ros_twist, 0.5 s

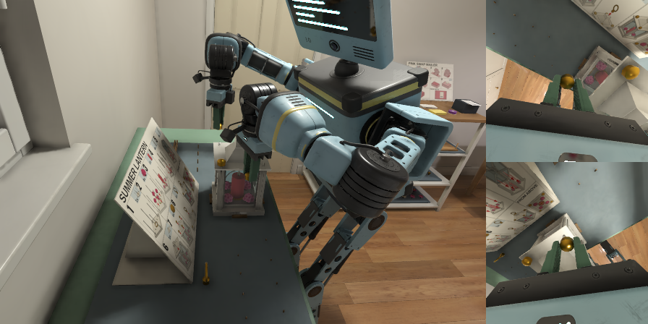R 452 -88 1128, 0 1 -100, -54 -84 -1, 25. L 421 161 1089, 0 0 -100, 12 -99 -1, 25. Base. Camera 668 771 1514, -30 -81 -51, -95 30 8

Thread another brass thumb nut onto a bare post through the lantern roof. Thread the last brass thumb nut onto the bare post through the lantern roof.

right_twist: {linear: {x: -0.003, y: 0.022, z: -0.036}, angular: {x: 0.00, y: 0.00, z: 0.41}}
right_gripper: {position: 0.013}
left_twist: {linear: {x: -0.081, y: -0.088, z: 0.054}, angular: {x: 0.00, y: -0.01, z: 0.73}}
left_gripper: {position: 0.013}
cmd_vel: {linear: {x: 0.000, y: 0.000}, angular: {z: 0.000}}
